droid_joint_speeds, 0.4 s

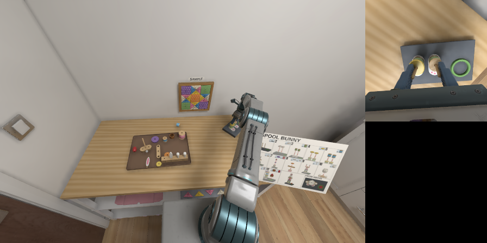R joints 30 72 7 41 1 64 -67, 711 -311 853, 10 9 -99, 62 -78 0, 50. Torso joints 547. Base. Camera 6 145 1562, 71 -5 -70, -7 -100 0

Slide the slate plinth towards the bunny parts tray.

[-0.06, -0.11, -0.03, 0.21, 0.01, -0.12, 0.17, 0.60, 0.000, 0.000, 0.000, -0.005]
